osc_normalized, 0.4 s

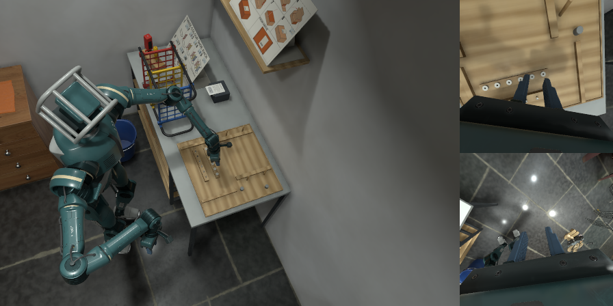R 367 -345 366, 3 -27 -96, -16 -95 26, 36. L 590 249 126, 27 -3 -96, 9 -99 5, 28. Base. Camera 537 -702 1854, 6 51 -86, 98 13 14

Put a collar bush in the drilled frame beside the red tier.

[0.000, 0.000, 0.000, 0.000, 0.000, 0.000, 0.34, 0.059, -0.144, -0.311, 0.074, -0.029, 0.144, 0.49, 0.000, 0.000, 0.000]
